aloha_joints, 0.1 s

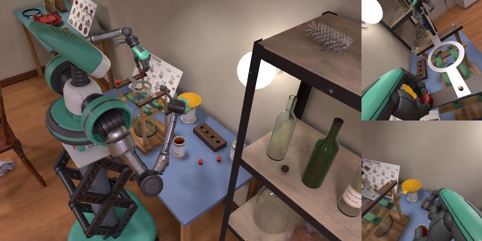R joints 9 35 9 139 68 -89 39, 372 -152 1100, -10 58 -81, 98 17 1, 24, tips 16 20 107, 17 74 108, 6 44 74, -10 40 66, -21 40 60. L joints 78 72 -66 105 113 -74 -44, 442 242 1099, 0 1 -100, -27 96 1, 17, tips 15 -29 124, 24 -61 125, 7 -61 125, -10 -43 56, -22 -42 51. Torso joints 325. Base. Camera -300 -1093 2045, 46 60 -66, 80 -60 1
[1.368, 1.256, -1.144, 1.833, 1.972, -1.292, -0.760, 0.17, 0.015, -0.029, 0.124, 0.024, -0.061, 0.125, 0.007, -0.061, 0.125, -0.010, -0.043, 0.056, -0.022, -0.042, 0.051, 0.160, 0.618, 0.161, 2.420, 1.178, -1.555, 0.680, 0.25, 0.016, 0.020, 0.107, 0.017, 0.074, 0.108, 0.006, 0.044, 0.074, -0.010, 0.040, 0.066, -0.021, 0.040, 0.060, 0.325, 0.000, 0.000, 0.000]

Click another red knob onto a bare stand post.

[1.348, 1.257, -1.156, 1.830, 1.964, -1.275, -0.774, 0.02, 0.018, -0.052, 0.116, 0.022, -0.050, 0.121, 0.006, -0.051, 0.121, -0.010, -0.043, 0.056, -0.022, -0.042, 0.051, 0.169, 0.619, 0.152, 2.416, 1.176, -1.556, 0.683, 0.25, 0.016, 0.020, 0.107, 0.016, 0.073, 0.107, 0.006, 0.044, 0.074, -0.010, 0.040, 0.067, -0.021, 0.040, 0.060, 0.325, 0.000, 0.000, 0.000]
